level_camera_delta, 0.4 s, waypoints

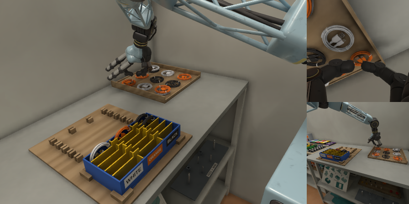R -114 404 1003, -25 92 31, -94 -16 -29, 12, tips 0 -19 157, 30 123 158, 0 17 160, -30 125 157. Base. Camera 1339, -3 49 87, 100 5 0

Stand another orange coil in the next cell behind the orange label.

R489519554508484499499t500500500i500502498m500499500r500500500 B500500500
